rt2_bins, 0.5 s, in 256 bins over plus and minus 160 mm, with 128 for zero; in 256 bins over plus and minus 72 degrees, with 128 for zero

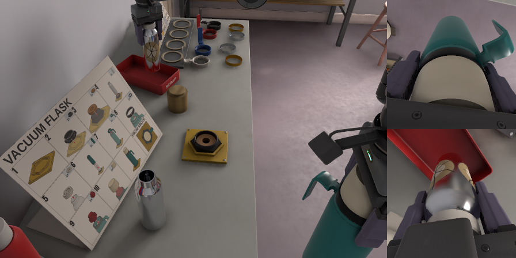R 149 -656 188, 0 0 -100, -94 35 0, 62. L 545 149 350, 0 0 -100, -85 -53 0, 79. Base. Camera 883 125 738, -57 -45 -68, -62 78 0

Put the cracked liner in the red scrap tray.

0 128 128 95 128 128 128 100 128 128 95 128 128 128 62 128 128 128
